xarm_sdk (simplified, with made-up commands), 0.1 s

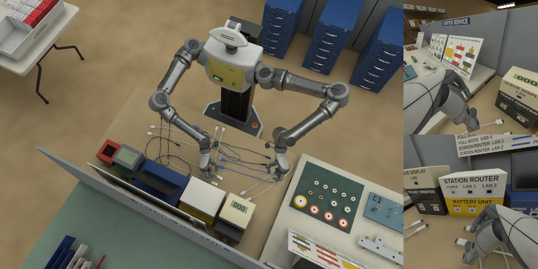R 613 167 35, 5 64 -77, 100 -8 0, 12, tips 16 30 122, 18 71 124, 7 47 80, -11 43 71. L 550 465 223, 46 -27 -85, -50 -87 1, 15, tips 16 -29 122, 18 -73 124, 7 -47 80, -11 -44 71. Base. Camera 1136 442 1838, -36 -23 -90, -45 89 -5
right.set_servo_cartesian([612.6, 166.8, 35.3, -179.7, -39.7, 85.2])
right.set_gripper_position(102)
right.move_thumb(16.3, 30.4, 122.3)
right.move_index(18.1, 71.0, 123.7)
right.move_middle(6.9, 47.0, 79.9)
right.move_ring(-10.8, 43.4, 71.0)
left.set_servo_cartesian([549.7, 465.4, 223.0, 179.6, -31.9, -29.5])
left.set_gripper_position(124)
left.move_thumb(16.1, -28.7, 122.3)
left.move_index(17.6, -73.0, 123.8)
left.move_middle(6.6, -47.0, 80.1)
left.move_ring(-10.7, -43.6, 71.3)
base.move(0.0, 0.0, 0.0)

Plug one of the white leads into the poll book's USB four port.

right.set_servo_cartesian([612.4, 166.1, 35.5, -180.0, -40.1, 85.1])
right.set_gripper_position(99)
right.move_thumb(16.5, 30.5, 122.4)
right.move_index(18.3, 71.1, 123.7)
right.move_middle(6.9, 47.1, 79.6)
right.move_ring(-10.8, 44.0, 70.3)
left.set_servo_cartesian([549.7, 465.0, 223.2, 179.6, -31.9, -29.5])
left.set_gripper_position(122)
left.move_thumb(15.8, -28.0, 121.9)
left.move_index(17.5, -73.0, 123.9)
left.move_middle(6.5, -47.0, 80.2)
left.move_ring(-10.8, -44.2, 71.2)
base.move(0.1, 0.0, 0.0)
